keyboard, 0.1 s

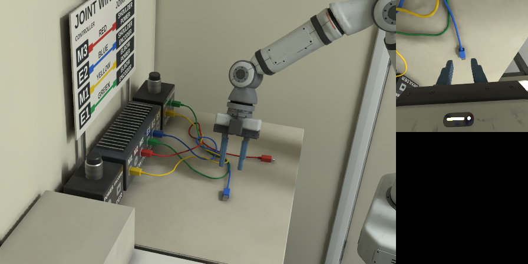R 134 792 1213, -10 91 -41, 97 0 -24, 36. Camera 868, 3 50 86, 100 -6 0

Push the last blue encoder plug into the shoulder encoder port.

> a1 f3 s2 q1 x7
